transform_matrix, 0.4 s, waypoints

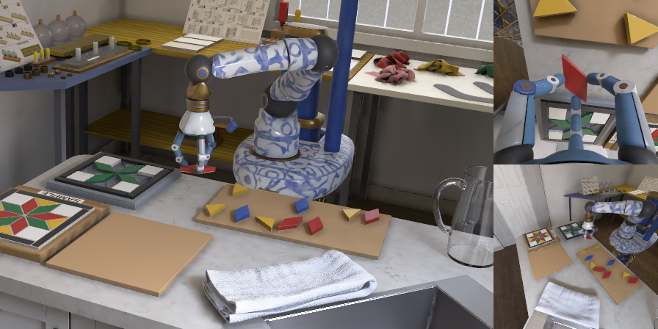R 482 -87 85, 0 1 -100, 93 -37 0, 39, tips 0 -28 147, 25 14 147, -23 14 146. Base. Camera 2135 602 789, -88 -29 -36, -34 94 7
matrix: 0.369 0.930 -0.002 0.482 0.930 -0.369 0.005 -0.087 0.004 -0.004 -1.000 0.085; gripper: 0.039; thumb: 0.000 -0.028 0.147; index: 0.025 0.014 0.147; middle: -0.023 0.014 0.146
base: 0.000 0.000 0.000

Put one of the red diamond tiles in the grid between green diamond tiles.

matrix: 0.483 0.875 0.006 0.490 0.875 -0.483 0.000 -0.211 0.002 0.005 -1.000 0.081; gripper: 0.025; thumb: 0.000 -0.022 0.145; index: 0.018 0.008 0.144; middle: -0.019 0.012 0.144
